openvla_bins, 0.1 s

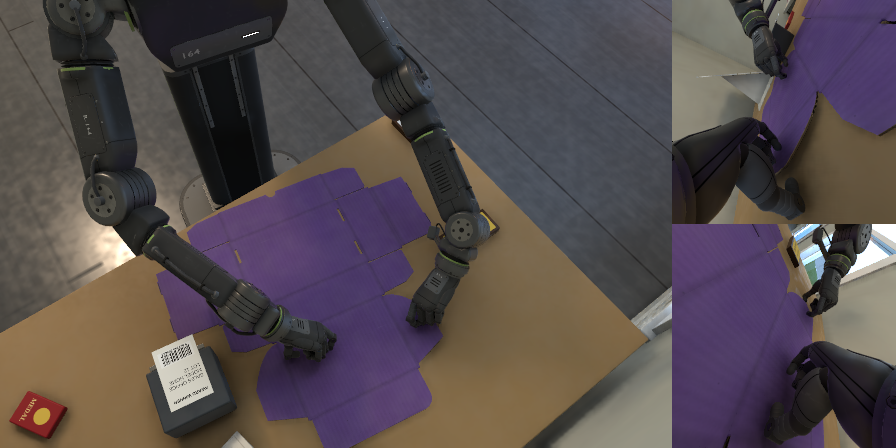R -48 251 1040, 8 78 62, 98 -16 7, 25, tips 12 13 90, 13 66 91, 5 36 63, -9 34 56, -18 32 50. L 182 187 1073, 11 77 63, 75 -48 45, 25, tips 14 -13 90, 13 -65 91, 5 -37 63, -8 -34 56, -18 -33 50. Base. Camera 1038, 1 -47 -88

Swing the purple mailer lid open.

128 128 128 128 128 128 81 128 128 128 128 128 128 128 128 128 128 128 128 128 128 128 128 128 128 128 128 128 79 128 128 128 128 128 128 128 128 128 128 128 128 128 128 128 128 128 128
